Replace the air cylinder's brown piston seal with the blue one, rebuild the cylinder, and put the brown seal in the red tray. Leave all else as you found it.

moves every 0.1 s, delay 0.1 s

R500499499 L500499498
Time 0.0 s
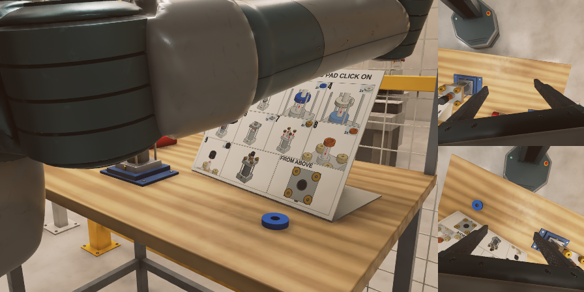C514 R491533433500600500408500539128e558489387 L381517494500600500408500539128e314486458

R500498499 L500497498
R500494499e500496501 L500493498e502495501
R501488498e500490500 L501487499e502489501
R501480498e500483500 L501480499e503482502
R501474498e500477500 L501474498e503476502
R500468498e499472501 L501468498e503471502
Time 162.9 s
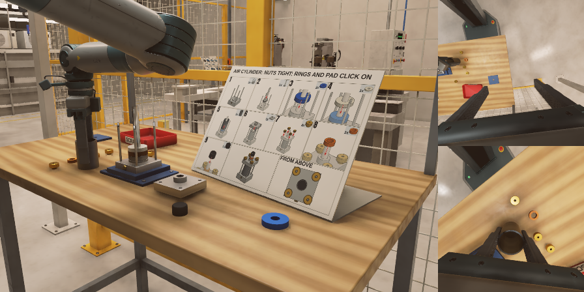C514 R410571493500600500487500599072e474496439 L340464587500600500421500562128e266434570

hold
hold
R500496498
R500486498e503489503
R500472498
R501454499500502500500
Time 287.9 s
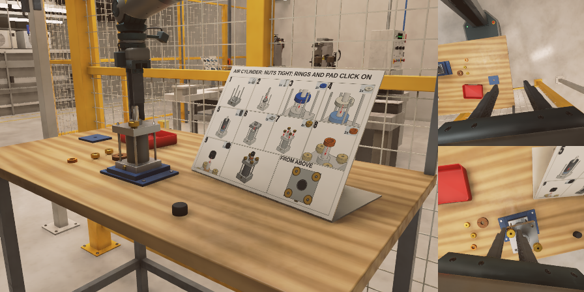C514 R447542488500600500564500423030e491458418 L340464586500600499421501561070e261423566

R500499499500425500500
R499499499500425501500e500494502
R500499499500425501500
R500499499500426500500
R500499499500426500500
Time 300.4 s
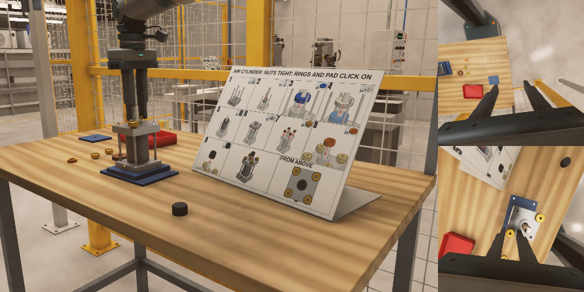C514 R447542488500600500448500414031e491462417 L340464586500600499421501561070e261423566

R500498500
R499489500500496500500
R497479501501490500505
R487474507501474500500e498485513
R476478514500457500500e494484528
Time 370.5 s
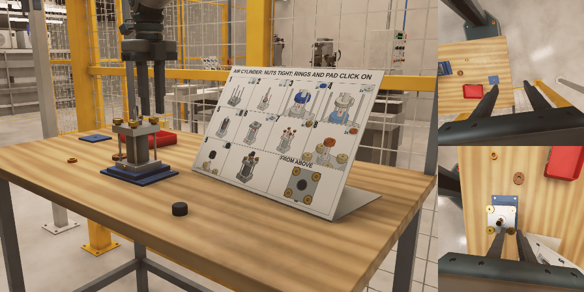C514 R459538479500600500571500570031e494457402 L340464586500600499421501561070e261424566

R500514499
hold
hold
hold
R499500499
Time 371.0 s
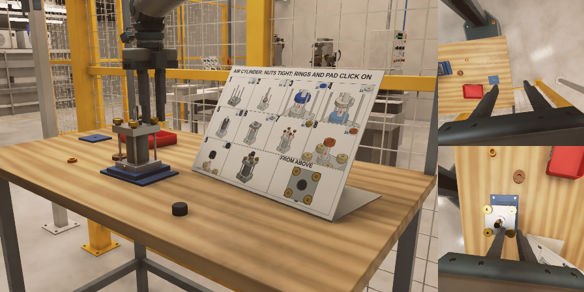C514 R459542479500600500571500570031e494459402 L340464586500600499421501561070e261424566

R499500499500500500469
hold
hold
hold
R499499499500512500500
R499499499500534500500
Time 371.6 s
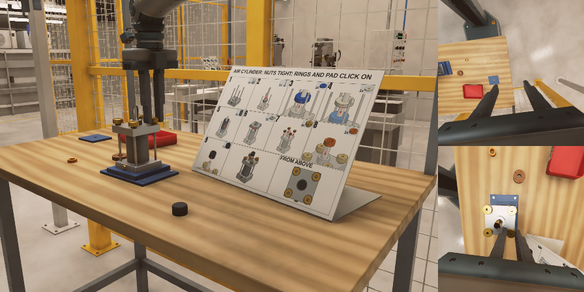C514 R459542479500600500572500570023e494459402 L340464586500600499421500561070e261424566

R500499499500556500500e500502500
R500499499500571500500
R500499498500577500500
R499499499500578499500
R499499499500578499500e500506500
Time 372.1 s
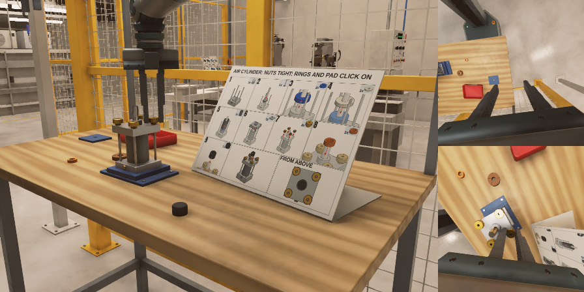C514 R459542479500600500600500492024e494461402 L340464586500600499421500561070e261424566

R499500499500578500500
R499500499500579500500
R499500499500578500500e500504500
R499500499500579499500
R500500499500579499500
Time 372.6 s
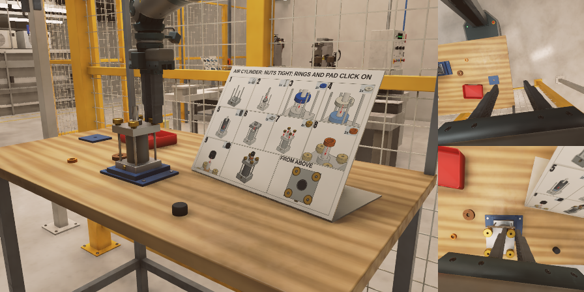C514 R459542479500600500553500415024e493463402 L340464586500600499421500561070e261424566

R500499499500578499500
R500499499500578500500
R500499499500566500500e499506502
R500499499500544500500
hold
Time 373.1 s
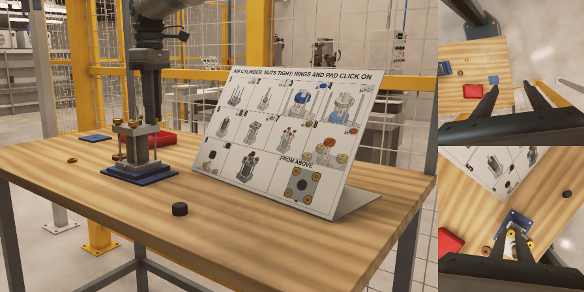C514 R459542479500600500459500409024e493465401 L340464586500600499421501561070e261424566

hold
hold
hold
hold
R499499499500501500515
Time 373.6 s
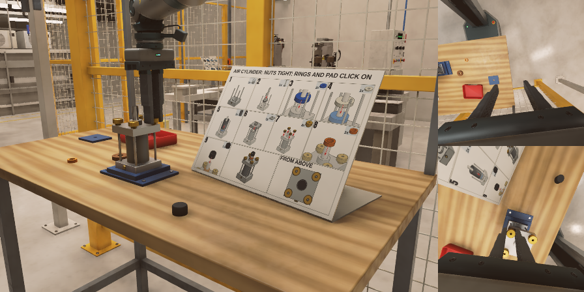C514 R459542479500600500448500414024e493465401 L340464586500600499421501561070e261424566

R499499499500501500507
hold
hold
R500495499500499500500
R500486499500496500500
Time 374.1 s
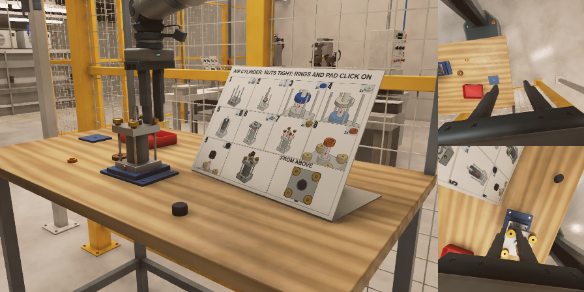C514 R459542479500600500448500415031e493465401 L340464586500600499421501561070e261424566

R500478499500484500500
R499473500500465500500
R498472501500448500500e501482505
R496472502500437500500
R494474504500433500500
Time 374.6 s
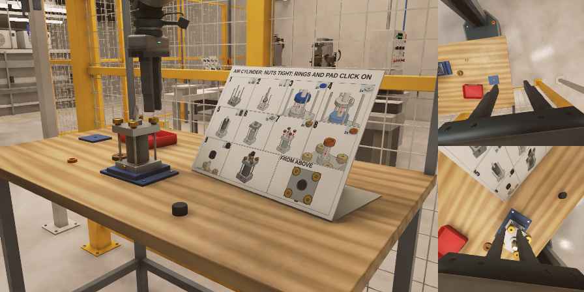C514 R459533479500600500491500400031e494460402 L340464586500600499421500561070e261424566

R491475505500432500500
R489478508500431500500
R485483510500431500500e498489520
R483490513500431501500
R481498514500431501500
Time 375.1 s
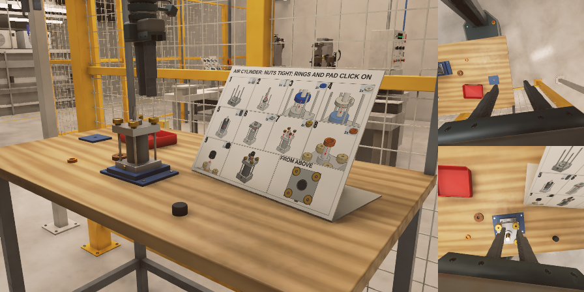C514 R454525483501600500574500433031e493455407 L340464586500600499421500561070e261424566

R482506514500431501500
R483513512500431500500
R487518510500431500500e497507518
R489522507500431500500
R493523505500431500500
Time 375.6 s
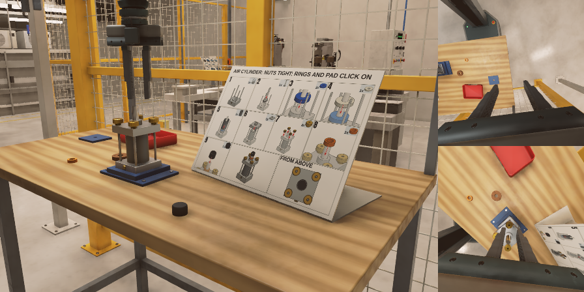C514 R448530488500600500598500519031e492457415 L340464586500600499421501561070e261424566

R495523502500431500500
R497519501501442501500
R498512500500462501500
hold
R500501499
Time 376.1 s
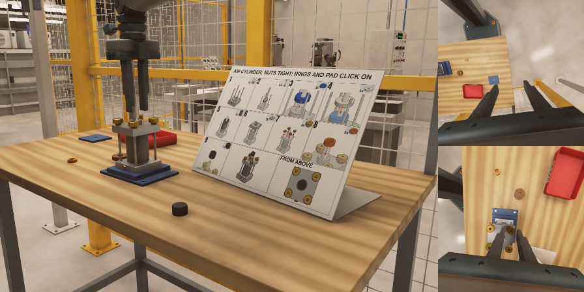C514 R447537489500600500564500577031e491461417 L340464586500600499421501561070e261424566

hold
hold
hold
R500506499
R500512498
R500515498
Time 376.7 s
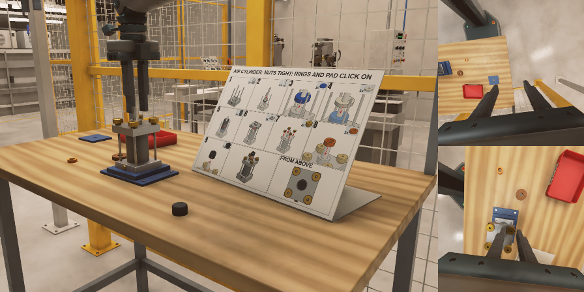C514 R447538489500600500563500578031e491462417 L340464586500600499421501561070e261424566

R500513498
R500509499
R500504499
hold
hold
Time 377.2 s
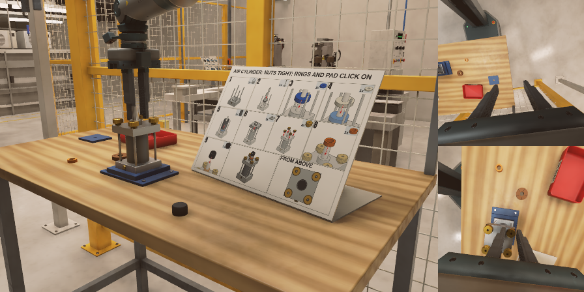C514 R447542489500600499563501578031e491464417 L340464586500600499421501561070e261424566

R499499499501500500469
Re500496501
hold
hold
R500499499500504500500
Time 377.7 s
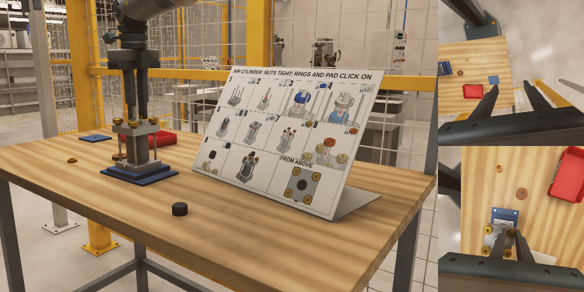C514 R447542489500600500563500578023e491463417 L340464586500600499421501561070e261424566

R500499499500523500500
R500499499500546500500
R500499499500565499500
R500500498500574499500
R500500499500576499500e499508501
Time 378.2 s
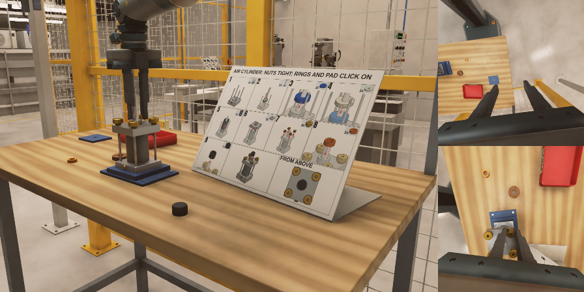C514 R447542489500600500591500543024e491465416 L340464586500600499421501561070e261424566

R500500499500578500500
R500500499500579500500
R500500499500578500500
R500500498500578500500e499506500
R500500499500579499500
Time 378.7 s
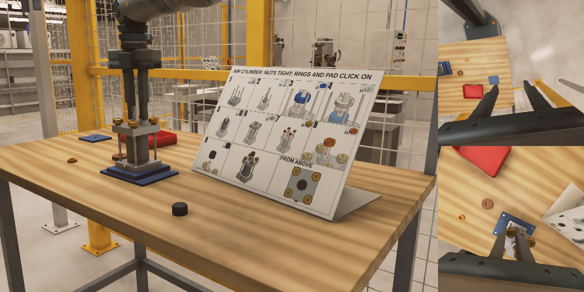C514 R447542489500600500584500445024e491468416 L340464586500600499421501561070e261424566

R500499499500578499500
R500499498500578499500
R499499498500579500500
R499499499500575500500
R499500499500555500500e499505501
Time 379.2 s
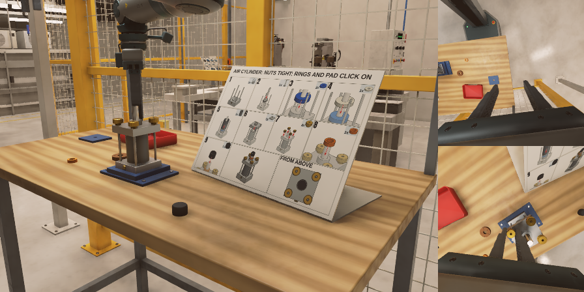C514 R447542489500600500495500400024e490471415 L340464586500600499421501561070e261424566

R500500499
hold
R500500498500505500500
hold
hold
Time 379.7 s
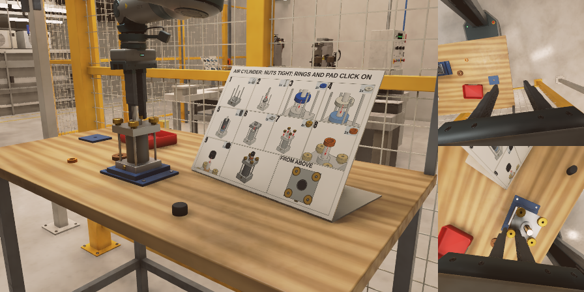C514 R447542489500600500458500409023e490472415 L340464586500600499421501561070e261424566

hold
R500499498500500500514
R500499498500500500508
R500499499
hold
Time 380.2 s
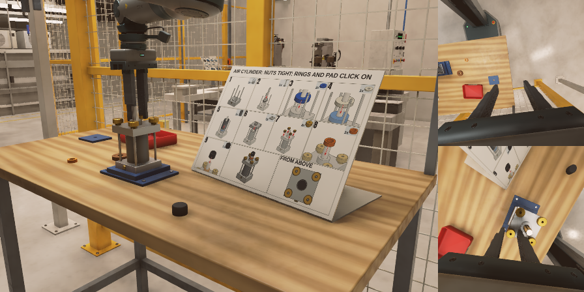C514 R447542488500600500458500409031e490472415 L340464586500600499421501561070e261424566

R500498500
R499489499500499500500
R496479500500496500507
R481475505500487500500
R464478511500478500500
R449492516500471500500
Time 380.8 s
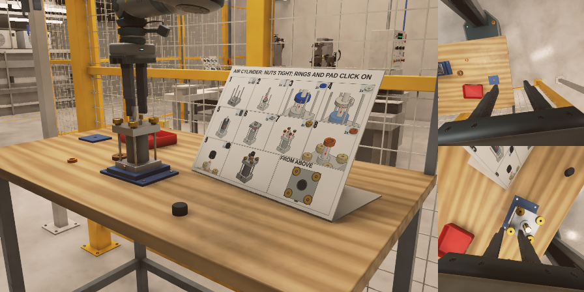C514 R445537489500600500464500407038e490469419 L340464586500600499421500561070e261424566

R441506519500467500500
R439520519500466500500
R440528518500466500500e475520553
R442533517500466500500e473520551
R445537516501466500500
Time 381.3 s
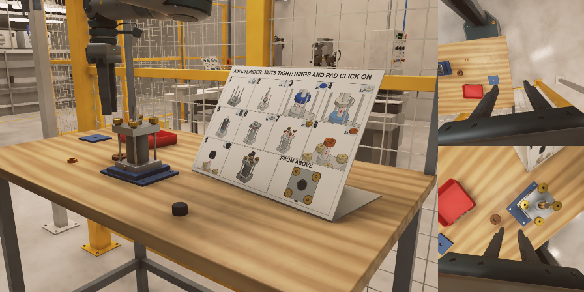C514 R423541497500600499507499400038e482474439 L340465586500600499421501561070e261424566

R447542515501466501500
R450545515501466501500
R453548514500466501500
R457549513501466500500
R464544510501467500500
